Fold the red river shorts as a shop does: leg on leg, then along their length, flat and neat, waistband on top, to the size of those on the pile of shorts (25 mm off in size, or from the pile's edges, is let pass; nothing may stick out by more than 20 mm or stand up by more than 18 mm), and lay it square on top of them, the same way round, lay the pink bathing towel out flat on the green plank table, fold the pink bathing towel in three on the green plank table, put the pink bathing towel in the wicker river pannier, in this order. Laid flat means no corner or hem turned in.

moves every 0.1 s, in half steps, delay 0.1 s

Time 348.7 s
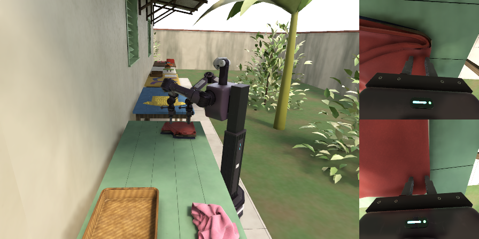C520 R529693750500600500499500600030e577590795 L486694750500600499499501600030e481588685

R503456497501500504492e516468503 L503454497
R504452493501500504500 L504450493
R506456489 L506456489500500500496
R502460486499500502500 L503460484
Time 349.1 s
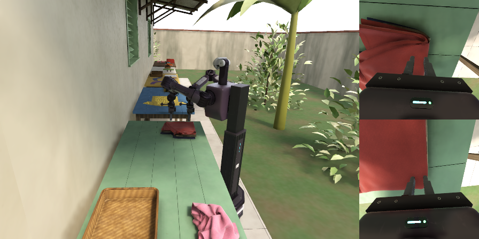C520 R529685750497600500499500600022e580585795 L487685749500600500499500600021e482584682

R502462482499500502497 L504462480
R504464474499500502500 L507464473
R504466468 L509464467500500500496
R505468459499500502500 L509466459e502482463
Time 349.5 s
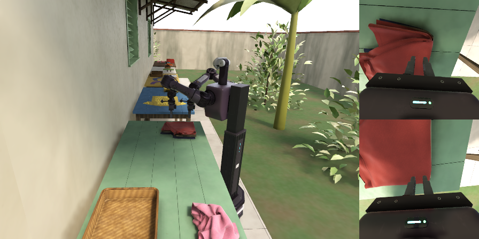C520 R529676745495600500499500600019e581581794 L487676744500600500499500600017e482580676

R505470453499500502496 L511470453e502482456
R504472449 L512474445
R505476445501500503500 L513476441498500499496
R503482444e479488468 L513482441
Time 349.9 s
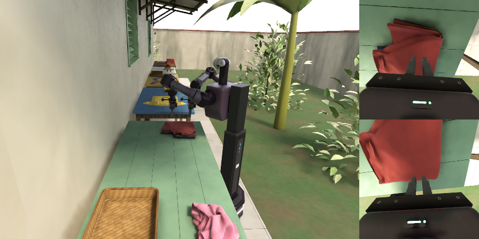C520 R530670734494600500499500600015e578578790 L489670733500600500499500600013e482577664

R505486447499500502497e479490468 L514486446500500500500
R505490459 L512490458
R505496472 L507494471
R504498487 L506498487
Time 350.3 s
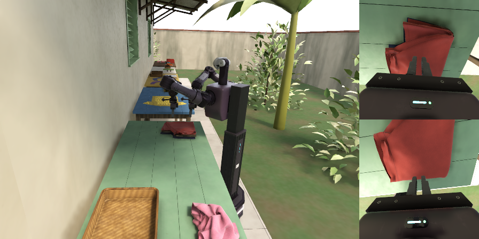C520 R530667724493600500499500600012e574575783 L491667722500600501499499600013e482577652

L503498497
hold
hold
B499501500
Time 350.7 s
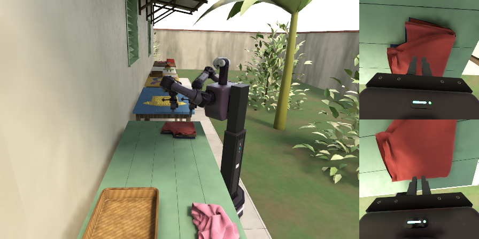C520 R530667723493600500499500600012e573576782 L492667721500600500499500600013e482578651

B492506500
B480515500
B469523500
B463528501
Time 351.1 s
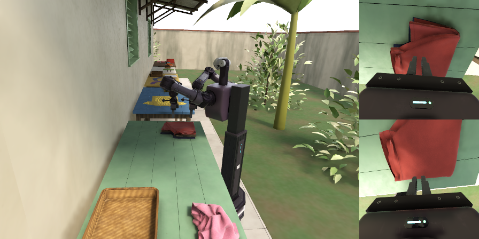C520 R531667717493600499499501600012e574576777 L493667715500600499499501600013e483578645

B463528501
B469523500
B481514500
hold
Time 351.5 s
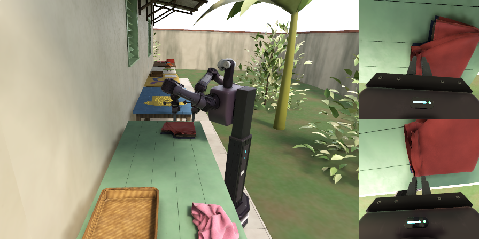C520 R535667695493600501499499600012e577576758 L496667693500600501499499600013e486578626

hold
hold
hold
hold
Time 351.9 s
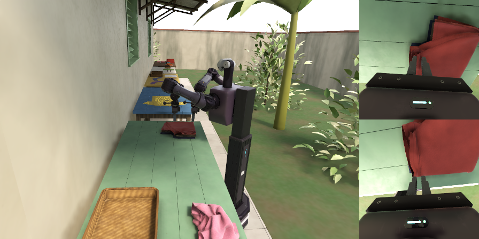C520 R534667698493600499499501600012e578576757 L496667697500600500499500600013e486577625

hold
hold
hold
hold
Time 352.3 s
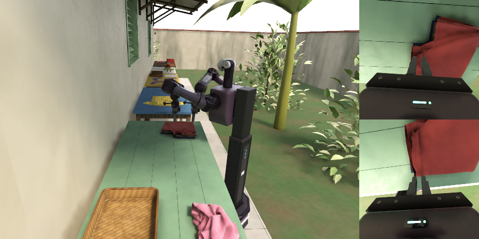C520 R535667696493600500499500600012e577576756 L496667694500600500499500600013e486578624

hold
R506504502 L506502502
R506508506 L509508505
R508516513499500497500 L510518514
